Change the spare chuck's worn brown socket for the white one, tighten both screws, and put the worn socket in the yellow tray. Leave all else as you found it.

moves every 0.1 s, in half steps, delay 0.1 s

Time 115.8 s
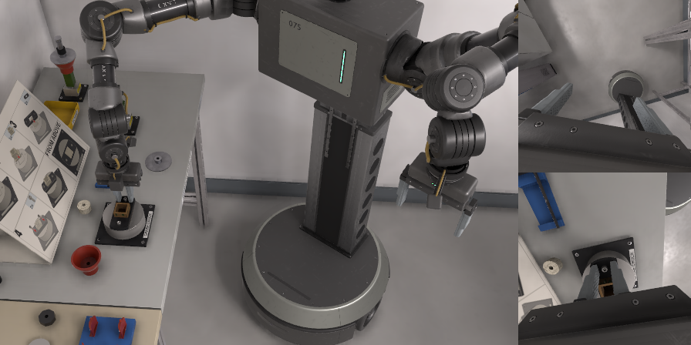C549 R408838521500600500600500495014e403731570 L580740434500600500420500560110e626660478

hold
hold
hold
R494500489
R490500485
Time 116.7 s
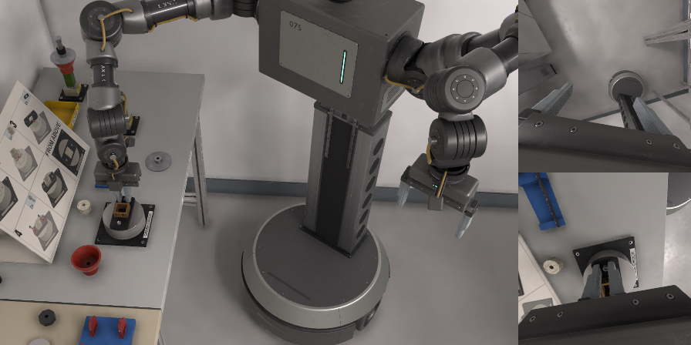C549 R407838522500600500600500494014e403731571 L580740433499600500420500560110e626660478

R514500486
R506500464
R495500463
R487500482
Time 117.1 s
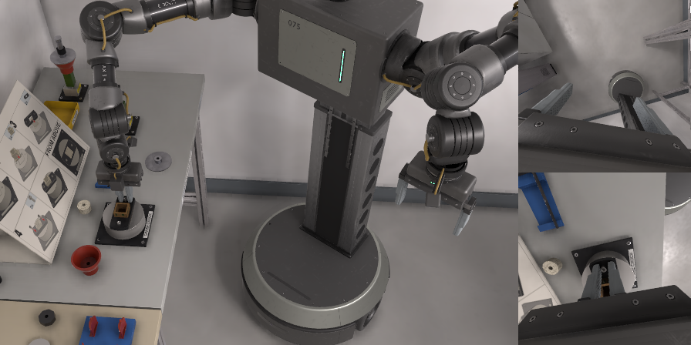C549 R408838520500600500600500494014e403731570 L579740434500600500420500560110e626660478

R487498513 L503500500
R495498538 L501498504
R508500538
R514500520 L497498503
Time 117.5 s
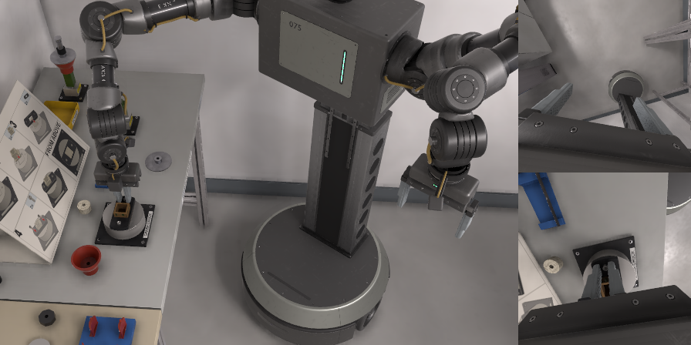C549 R407838522500600500600500494014e403732570 L580740434500600500420500560110e627660478

R513500484
R505500462
R495500463
R487498482 L504502499
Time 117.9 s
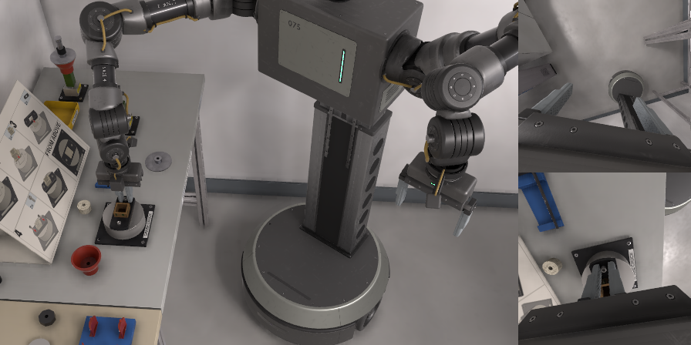C549 R408838520500600500600500494014e403732570 L579740434500600500420500560110e626660478

R489498515
R495498538 L501498504
R507500536
R514500520 L497498503
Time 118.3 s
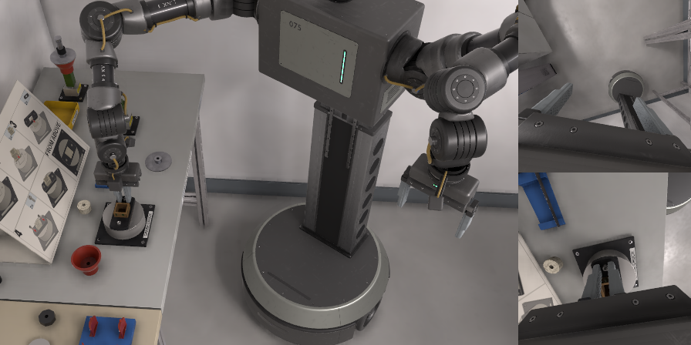C549 R407838522500600499600500494013e403732571 L580740434500600500420500560110e627660478

R514500486
R505500462
R495500463
R486498480
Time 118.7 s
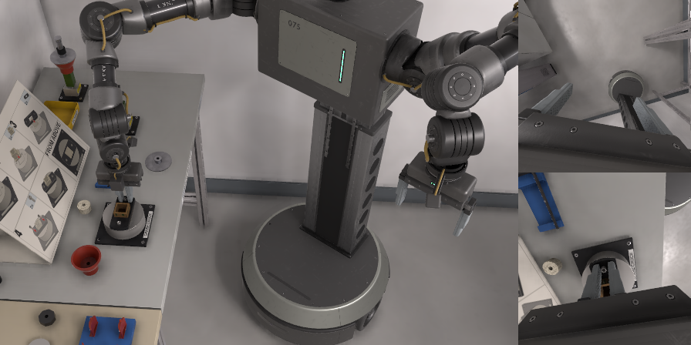C549 R408838520500600500600500494014e403732570 L579740434500600500420500560110e626660478

R489498515 L503500500
R494500536
R508500538
R514500520
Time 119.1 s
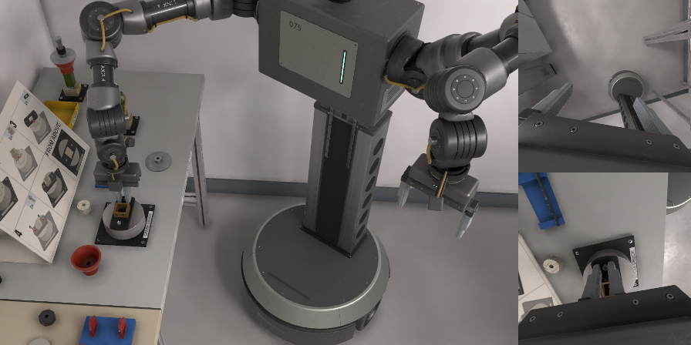C549 R407838521500600499600500494014e403732571 L580740433500600500420500560110e627660478

R513500487
R503500463
R495500463 L500502497
R486500483
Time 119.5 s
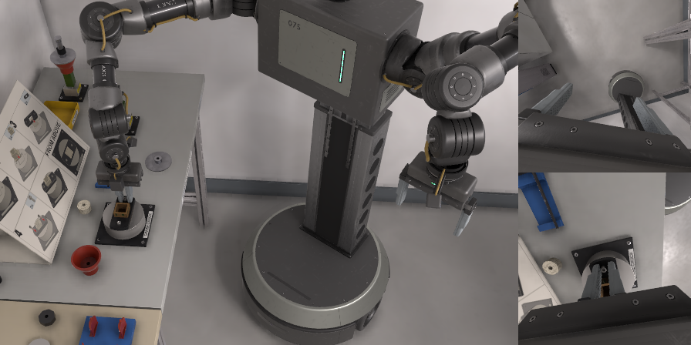C549 R408838520500600500600500494013e403732570 L579740434500600500420500560110e626660478

R489500515 L503500500
R495500538
R507500536e488490523
R514500520 L497498503
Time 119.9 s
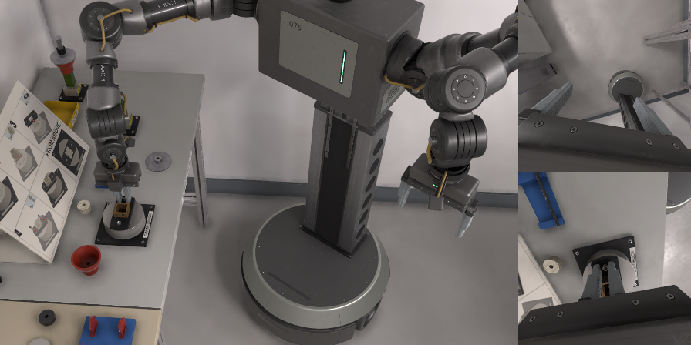C549 R407838521500600499600499494013e403732571 L580740434500600500420500560110e627660478

R514500486
R506500464
R495500463
R486498480
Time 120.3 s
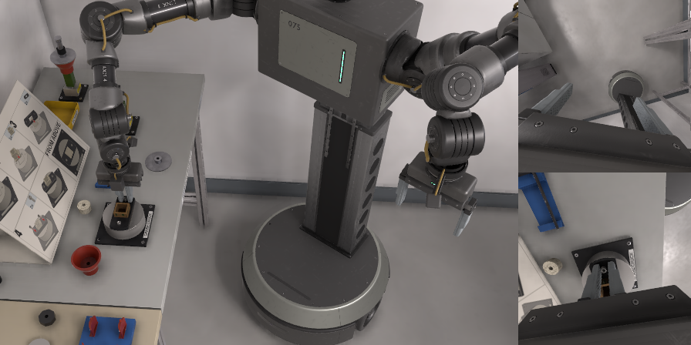C549 R408838520500600500600500494014e403732570 L579740434500600500420500560110e626660478

R487498513 L503500500
R495500538
R508500538
R514500520 L495498504
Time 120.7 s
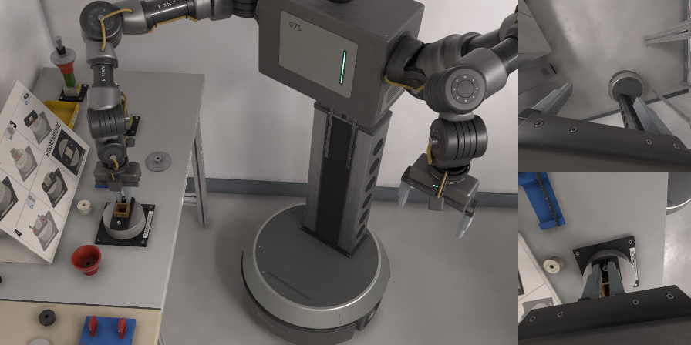C549 R407838522500600499600500494014e403732571 L580740433499600500420500560110e627660478

R514500486
R505500462
R495500463
R486500480 L505502496
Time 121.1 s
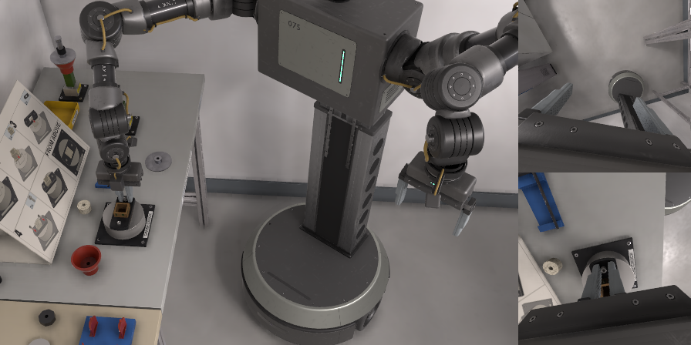C549 R408838520500600500600500494014e403732570 L579740434500600500420500560110e626660478

R487500513
R495500538 L501498504
R506500539
R514500520
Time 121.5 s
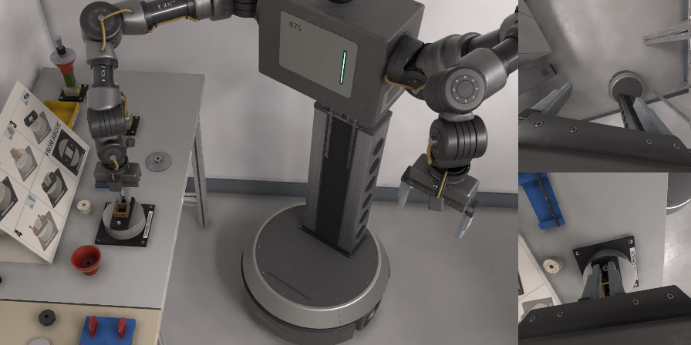C549 R407838522500600500600500494014e403732571 L580740433499600500420500560110e626660478

R514500486 L497498500
R505500462
R495500463
R486500480 L503502497
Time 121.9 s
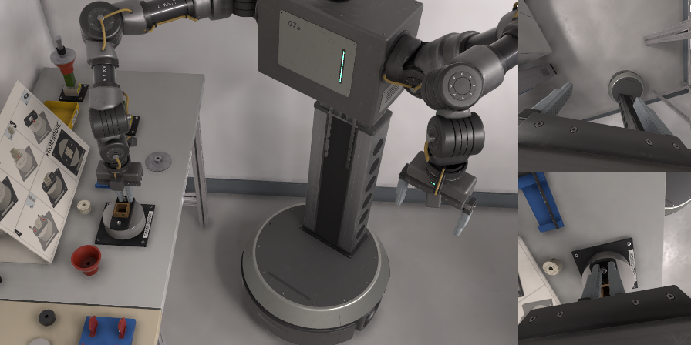C549 R408838520500600500600500494014e403732570 L579740434500600500420500560110e626660478

R489500515
R495498538
R508500538
R514500520
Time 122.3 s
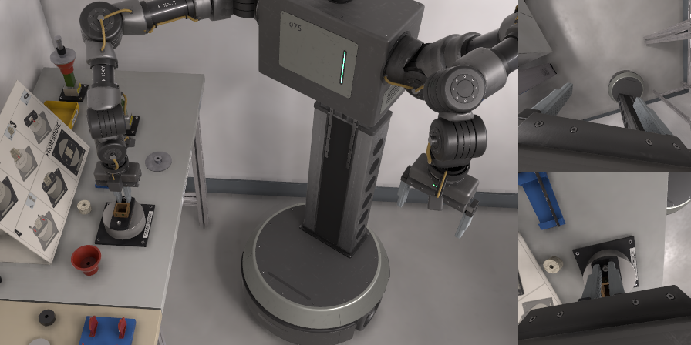C549 R407838522500600499600500494014e403732571 L580740433500600500420500560110e626660478

R513500484
R506500464
R501500470
R498498491
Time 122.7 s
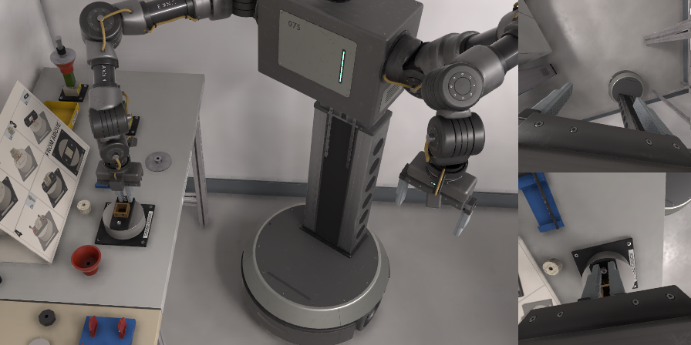C549 R408838520500600500600500494014e403732570 L579740434500600500420500560110e626660478

R499498508 L503500500
R498498510e495492504
R498500507
R498500504 L498500501
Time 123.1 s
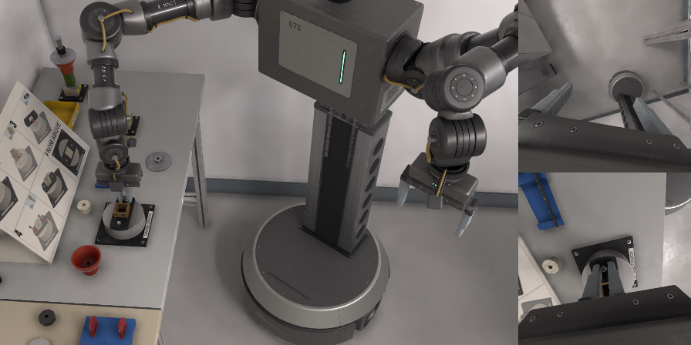C549 R408838521500600500600500494013e403732570 L580740434500600500420500560110e626660478

hold
hold
hold
R494500489
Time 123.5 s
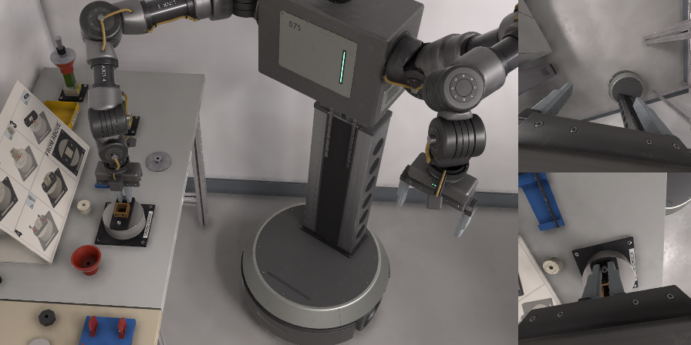C549 R408838521500600500600500494013e403732570 L580740434500600500420500560110e626660478

R490500485
R491500502
R497500528
R506500532
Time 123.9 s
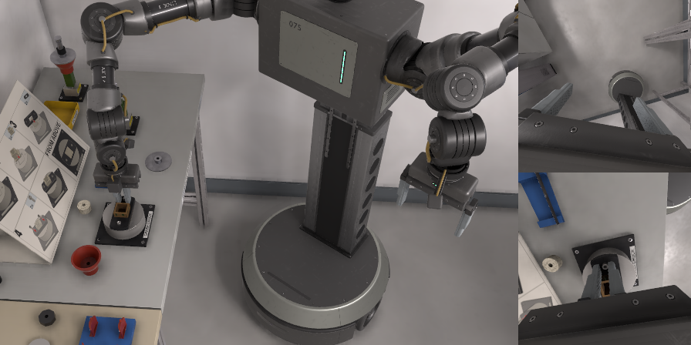C549 R407838520500600500600500494014e404732569 L580740434500600500420500560110e626660478

R514500517 L497498503
R514500486
R506500464
R493500464
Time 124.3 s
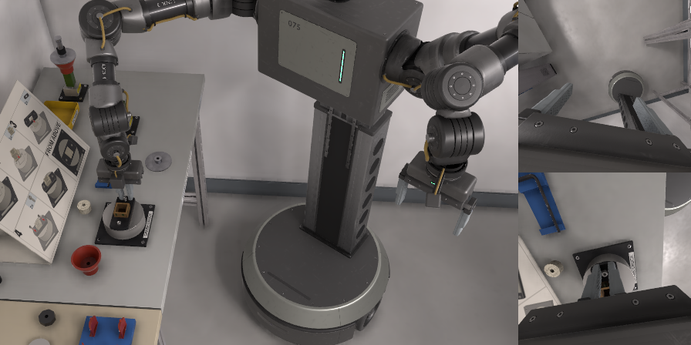C549 R409838522500600500600500494014e402732572 L579740434500600500420500560110e626660478

R486498480 L505502496
R487498513 L504500499
R497498537
R506500539
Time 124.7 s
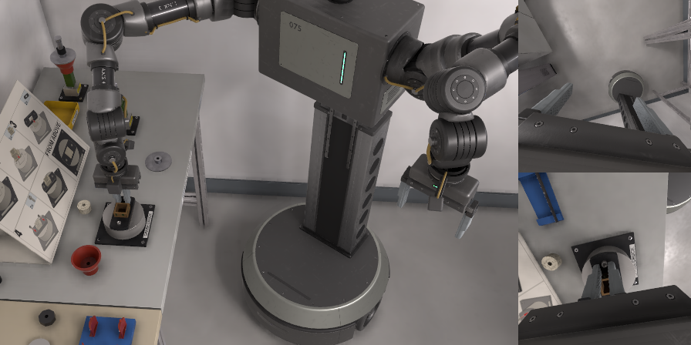C549 R407838519500600500600500494014e404732569 L580740433500600500420500560110e626660478

R514500520 L495498504
R514500486
R505500462
R495500463
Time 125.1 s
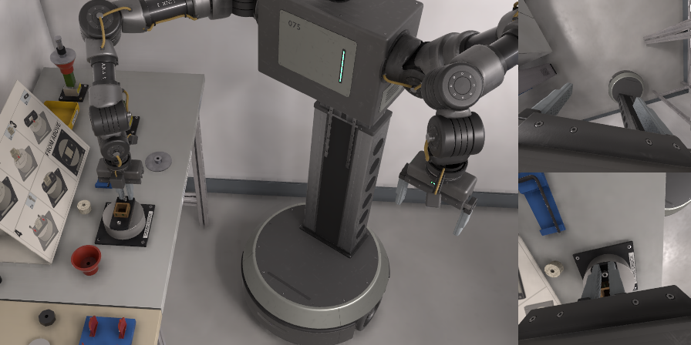C549 R409838522500600500600500494014e402732572 L579740434500600500420500560110e626660478

R486500480 L505502496
R489500515
R495500538 L501498504
R508500538
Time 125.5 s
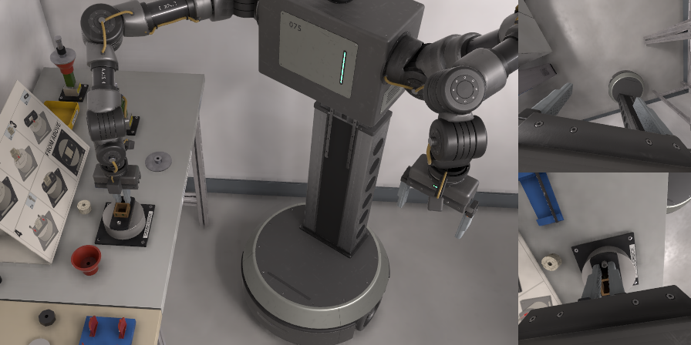C549 R407838519500600500600500494013e404732569 L580740433500600500420500560110e626660478

R514500520
R514500486 L497500500
R505500462
R495498463
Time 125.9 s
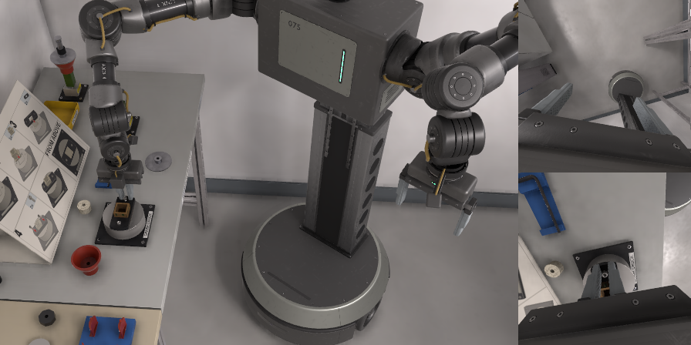C549 R409838522500600500600500494014e402732572 L579740434500600500420500560110e626660478

R486498480 L503500497
R489498515e492492512
R497500537
R507500536 L499498506
